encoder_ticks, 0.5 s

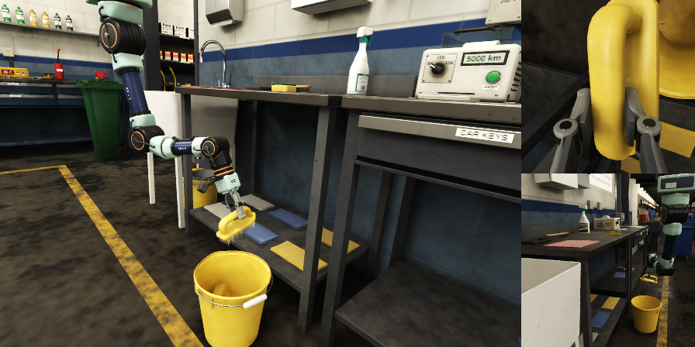R joints -21 8 90 -4 -73 -71, 464 167 509, 42 10 -90, -90 -3 -43, 24. Torso joints 13. Base. Camera 1139 -355 905, -71 64 -28, 66 75 5
1804,2141,3077,2007,1217,1239,24,13,0,0,2048

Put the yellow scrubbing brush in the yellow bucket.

1786,2099,2871,2033,1474,1216,0,13,0,0,2048
